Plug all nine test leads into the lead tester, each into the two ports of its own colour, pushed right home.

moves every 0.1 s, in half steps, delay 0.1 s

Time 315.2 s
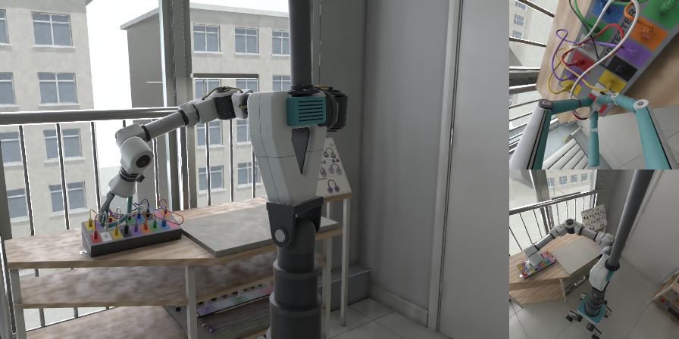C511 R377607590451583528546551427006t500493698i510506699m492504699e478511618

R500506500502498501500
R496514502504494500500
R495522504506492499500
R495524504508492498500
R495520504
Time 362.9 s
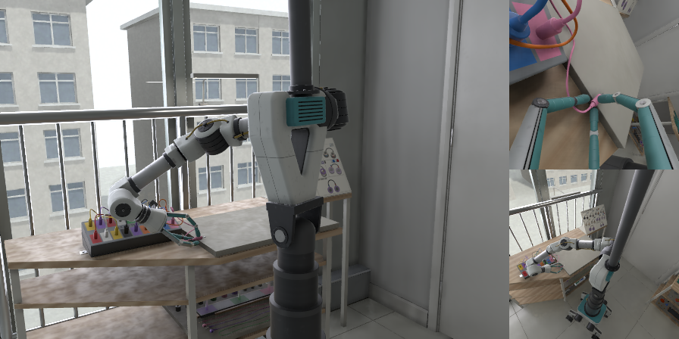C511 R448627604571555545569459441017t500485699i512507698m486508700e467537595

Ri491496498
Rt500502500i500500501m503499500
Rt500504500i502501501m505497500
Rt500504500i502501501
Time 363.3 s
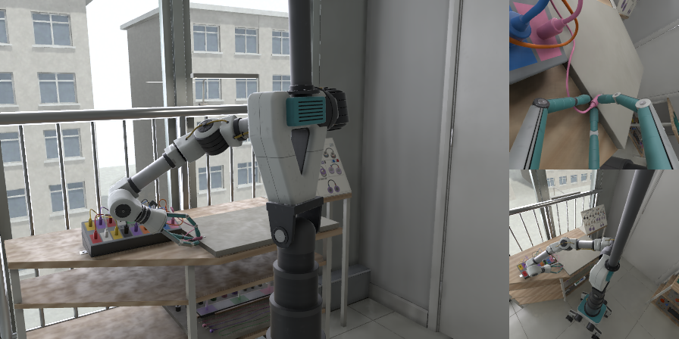C511 R448627604571554545570458441016t500486699i512507699m487508700e467537595

Rt500504500m505497500
Rt500505500m505497500
Rt500501500m501499499
Rt500505498i493496498m507496497
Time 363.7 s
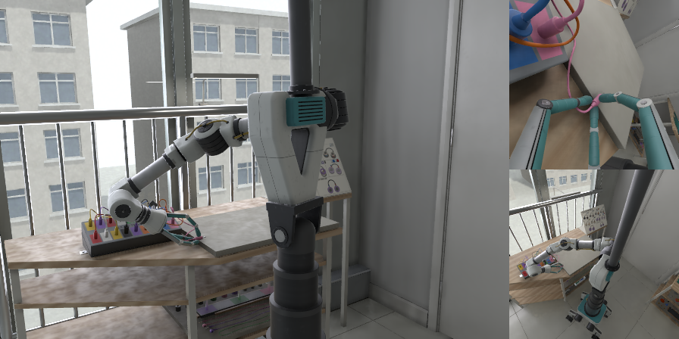C511 R448627604571555545570458441011t500490700i514508699m492505700e467537595

Rt500509496i488493496m512493494
Rt500509497m512493495
hold
Rt500509497i487493496m512493495
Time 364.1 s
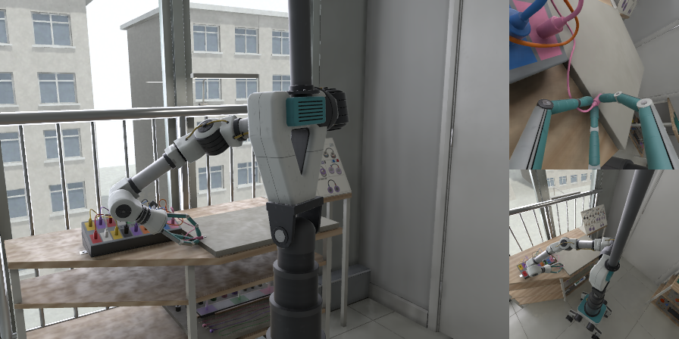C511 R448627604571555545570458441009t500492699i515508699m493504699e467537595

Rt500510497i485492495m513492495
Rt500511496i484491494m514491494
hold
Rt500510496
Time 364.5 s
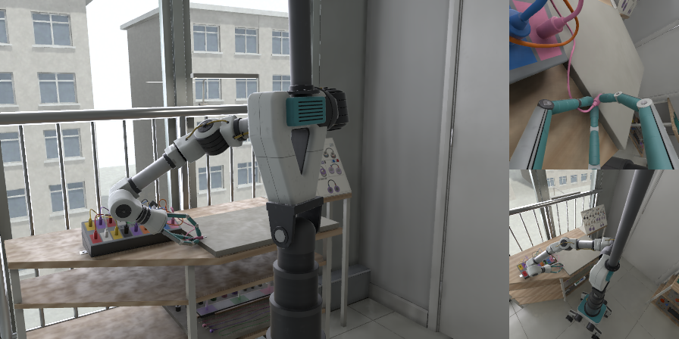C511 R448627604571554545570458441008t500492699i514508699m494504699e467537595

R501490498t500512495i481489493m517490492
R499474497t500513495
R498446499499502506500
R497414501499502513500t500508497i486492495m512493495
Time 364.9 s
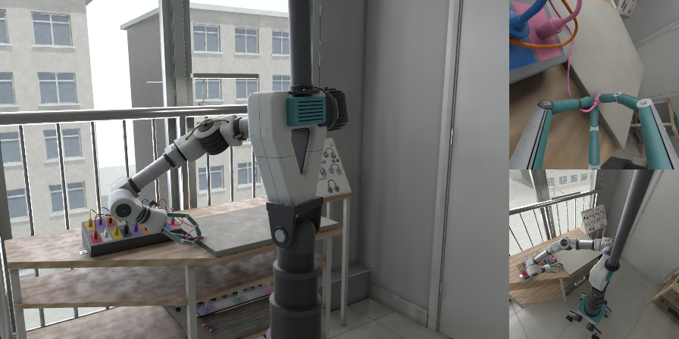C511 R448626604571555545570458442007t500493698i514508699m494504699e467536596

R495388504497504524500
R493376507498506534500
R489374510497508543500t500510496i484491494m514492494
R486378510497508547500t500509497i486492495m512493495
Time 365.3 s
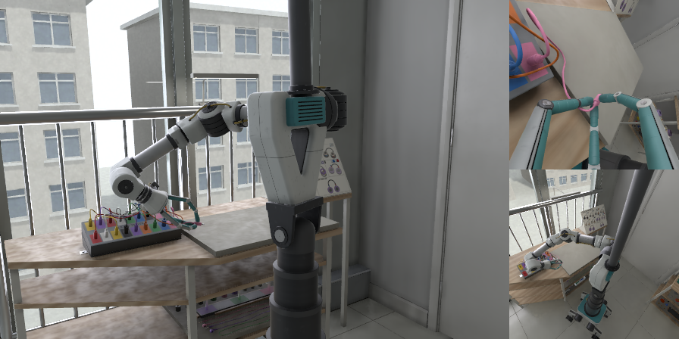C511 R447611605564563543573466441008t500492699i514508699m494504699e470520606

R481384512495508549500t500510496i484491494m514492494
R477392514495508549500t500508497i486492495m512493495
R475402517494508548500
R472410518494508548500
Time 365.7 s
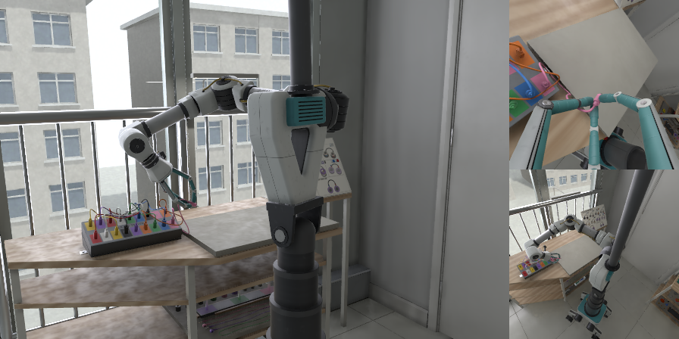C511 R443594607546579539577485438008t500493698i514508699m494504699e480500620

R471418520495508549500
R468426520495508549500
R466436521495508549500
R465448523495508549500
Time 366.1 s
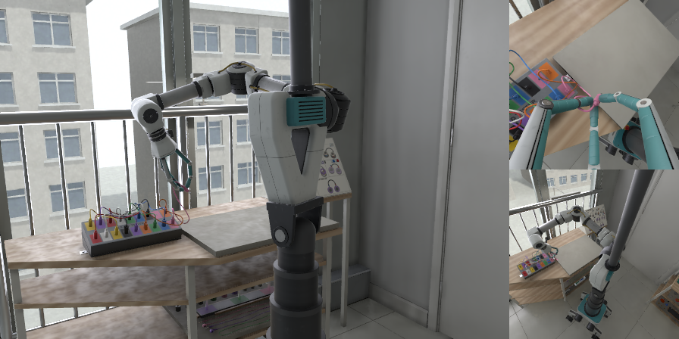C511 R437581610524590535576505435008t500492698i514508699m494504699e492488629

R464458524495508549500
R464468524495508549500
R464478524495508549500
R464488524495506549500
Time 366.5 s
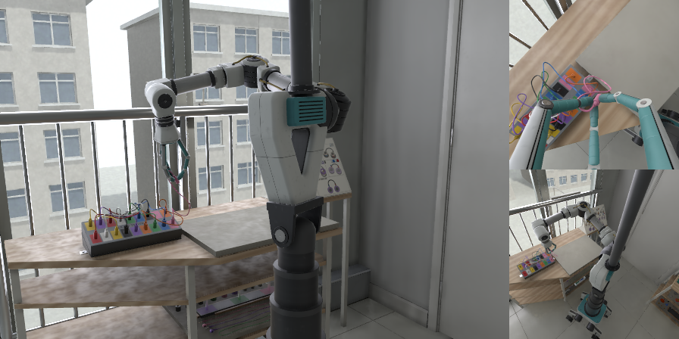C511 R429574614500595532569523431008t500492698i514508699m494504699e503484636

R465500526497506550500
R467512527497506550500
R467526527495508549500
R466540528495506546500
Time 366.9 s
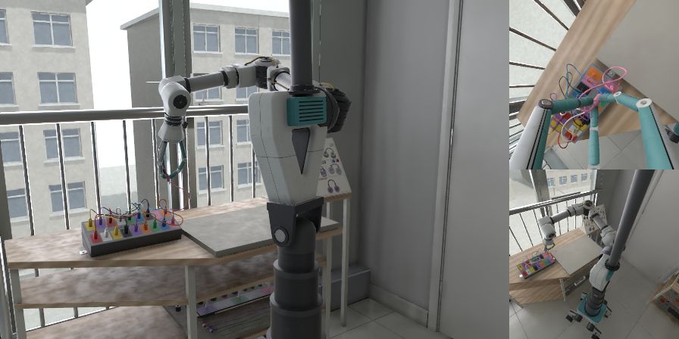C511 R421574620472591530556541428008t500492698i514508699m494504699e515487644

R462558531496506540500
R459580531498504529500e507558519
R460594530e491562511
R466600528e479560503
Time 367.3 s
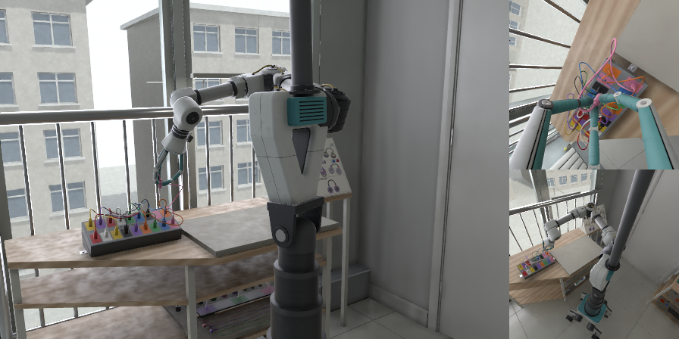C511 R414581624455585529544549425008t500492698i514508699m494504699e519493647

R475590522e478554501
R483572516
R490552508
R494532506
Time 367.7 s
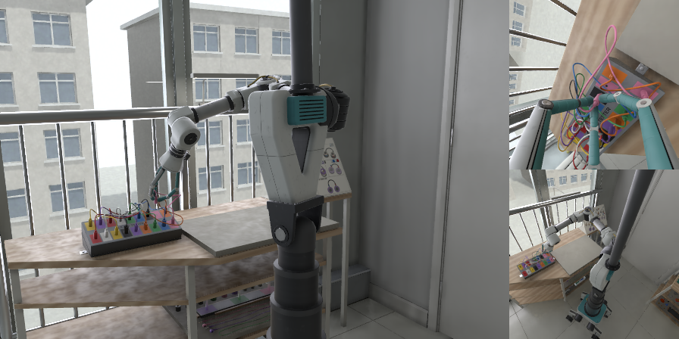C511 R409597629453583529543550425008t500492698i514508699m494504699e515502647

R499518502
hold
hold
hold
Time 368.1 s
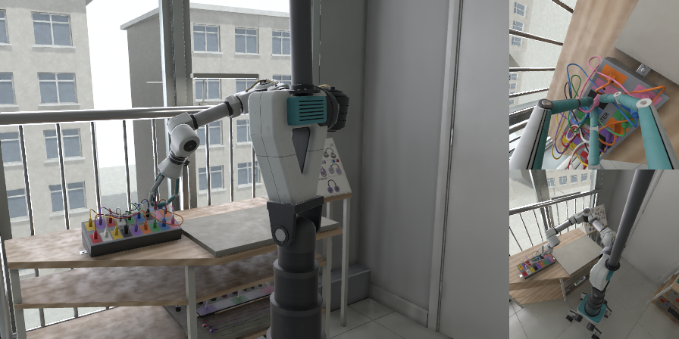C511 R408601630453583529543550425008t500492698i514508699m494504699e514504647

hold
R501502498499500502500
R502506501499498502500
R502510504
R502510504499498502500
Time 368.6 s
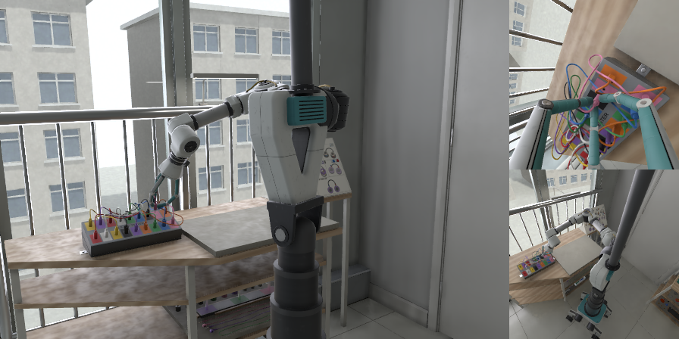C511 R408602630452583528543550425008t500492698i514508699m494504699e515505648

R504508505
R507504504
hold
R504498500
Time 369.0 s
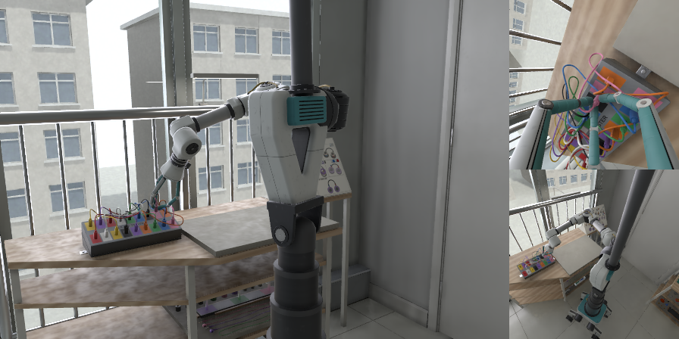C511 R409604631451583528543550425008t500492698i514508699m494504699e516506648

hold
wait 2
R501500498
R500502500
R500506500
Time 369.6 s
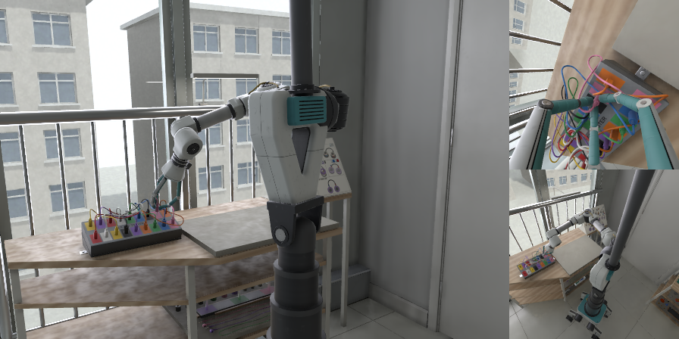C511 R409604631451583528543550425008t500492698i514508699m494504699e516506649

R500508500
R498508499
R500508500
R500506500498500499500
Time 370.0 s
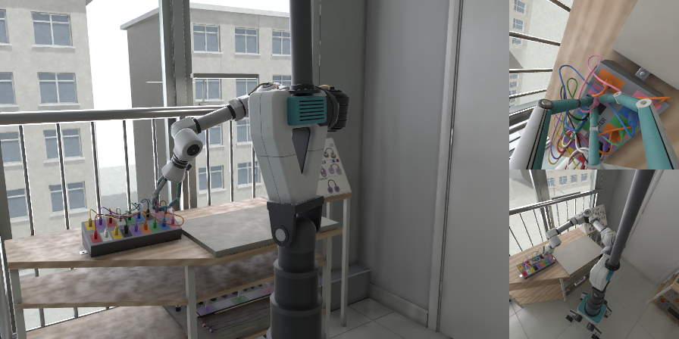C511 R409605632451583528543550425008t500492698i514508699m494503699e516507649

Rt500511496i484491494m515492493
Rt500512496i482490494m517491493
Rt500513496i481489493
Rm517491493
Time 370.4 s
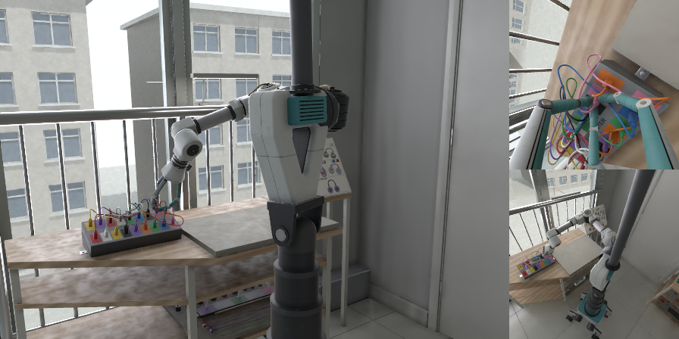C511 R409605632451583527543550425007t500492699i513508699m494503699e516508649

hold
R500506500t500514494i480488491m519490491
R499510502t500515494i479488491m520489491
R501514503
R500518504
R500518504
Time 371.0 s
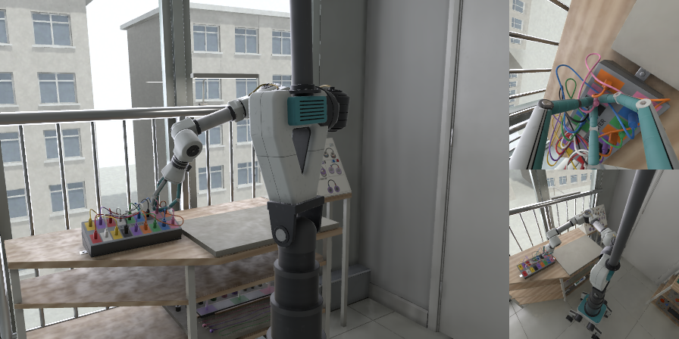C511 R409607632451583527543550425006t500493698i513508699m494503699e516508649

R500520504
R500522504
Re496504500
hold
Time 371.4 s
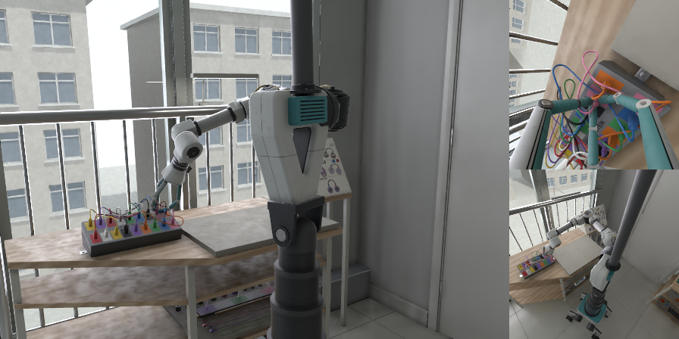C511 R409608632451583527543550425006t500493698i512508698m493501699e516509649

hold
hold
hold
R501502498
R501496498500500500500t500514495i482487493m520492491
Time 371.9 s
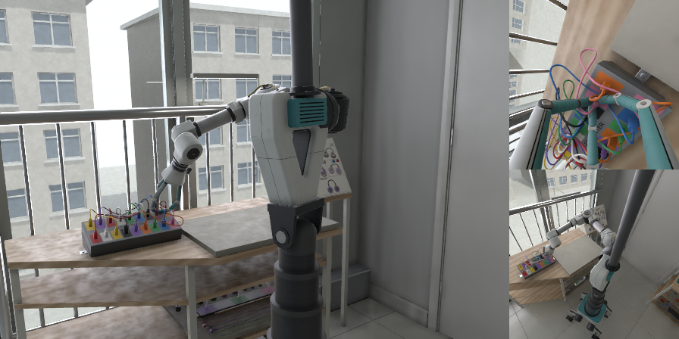C511 R409608633451583527543550425006t500493698i511508698m493500699e516509649

R500496496t500509497i487490495m514496494
Rt500498500i496496499m501503499
Rt500491501i503500501m493507501
Rt500490501i504500501m492508501
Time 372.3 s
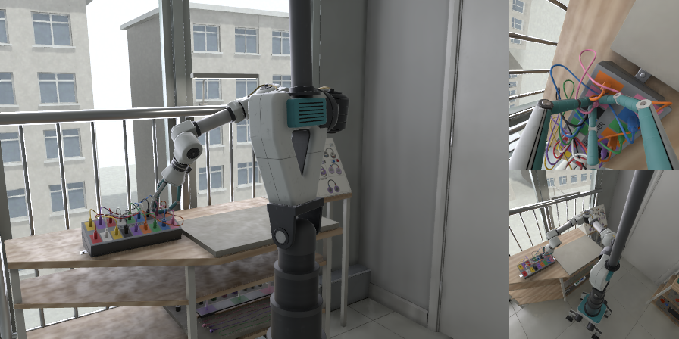C511 R409608633451583527543550424008t500492698i512509699m492501699e516508649

Rt500491501m492507501
Rt500494501i504501501m497502500
hold
hold
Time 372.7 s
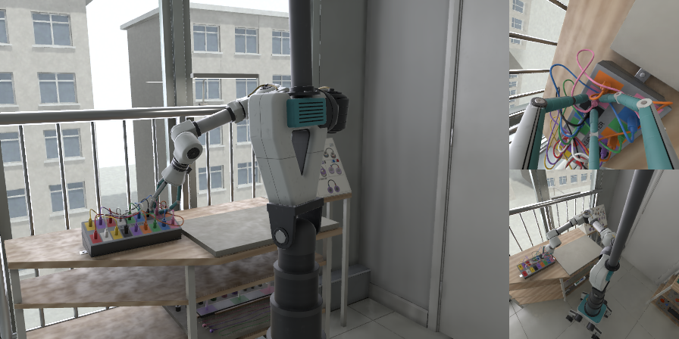C511 R409608632451583527543550425024t500481700i515509700m483509700e516508649

R501494498i502500500
R502490497t500501500
R500488496499502497500i501500500
R499484494500502493500
R497478493501506484500
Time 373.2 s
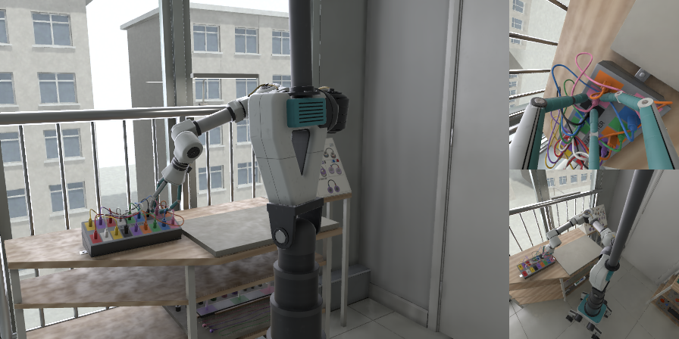C511 R409607632451583527543549424025t500481700i516509700m484509700e516508649

R496470491500508474500t500501500
R497456486499510467500i499500500
R498444485498510466500t500497500i502501500m498501500
R501426484498508468500t500490500i507504500m493504500
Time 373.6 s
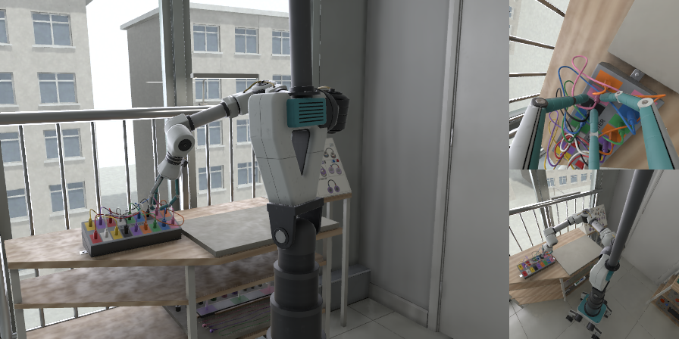C511 R410604632463588528545544423024t500482700i516509700m484509700e511505646

R502414485497506475500t500483499i513507499m488507500
R498406487492502479500t500478499i519510499m486508500
R494406494486500482500t500481500i522512499m485509500
R487418499477496481500t500486500i524513498m485509500
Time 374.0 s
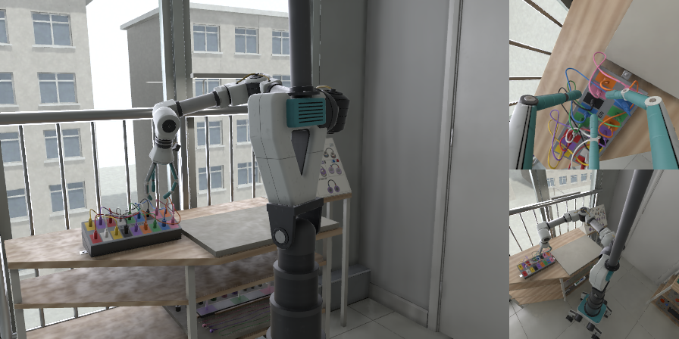C511 R410591630478594528549535420055t500464699i529517699m472516700e505498642

R482430503470494479500t500488501i524514498m485509500
R479446503469494478500t500487500i512507500m485508500
R479458503470494479500t500485500i506504502m485508500
R483468501476496485500t500486500i503502502m487508500
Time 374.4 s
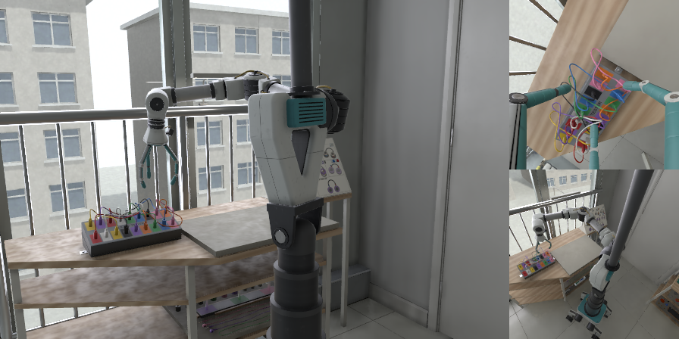C511 R408579629491599511554515417108t500442700i557533698m451528700e501498639

R489478498483496489500
R495486497
hold
R499496497498500499500
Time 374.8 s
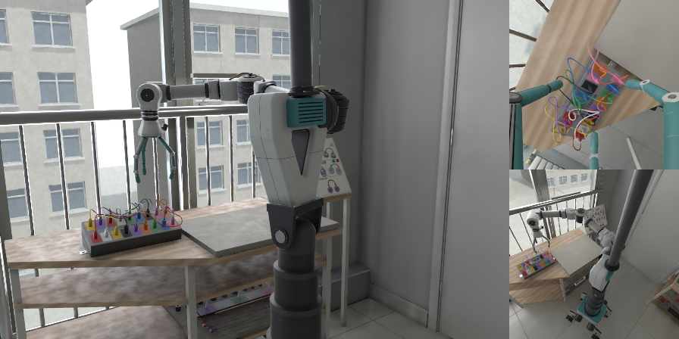C511 R407576629496600502557504418125t500431700i560534700m441535700e498499637

hold
hold
hold
hold
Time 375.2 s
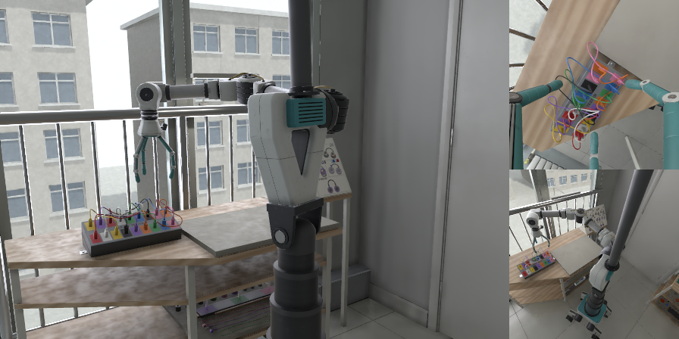C511 R407576629497600501557502418125t500431700i560534700m440535700e498500637

hold
hold
hold
hold
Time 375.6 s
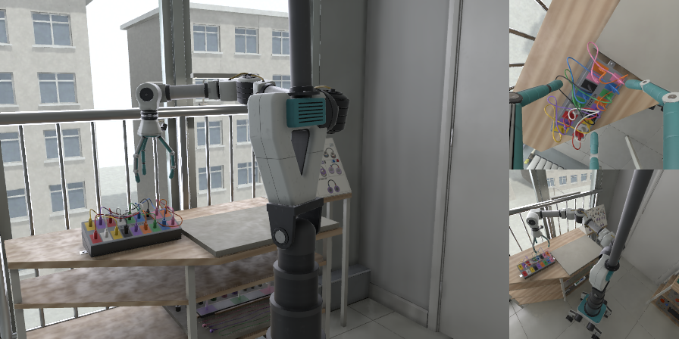C511 R407576629497600501557503418125t500431700i560534700m440535700e498500637

hold
hold
hold
hold
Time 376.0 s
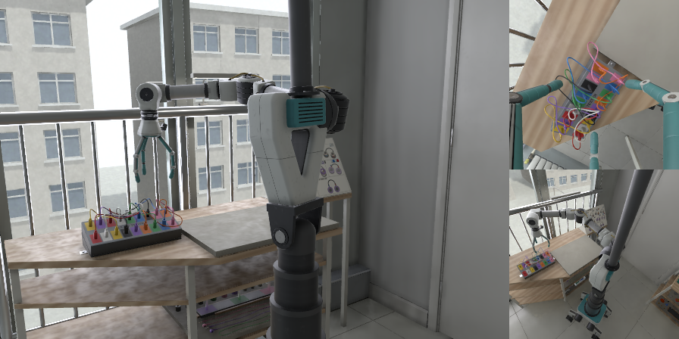C511 R407576629497600501557503418125t500431700i560534700m440535700e498500637

done
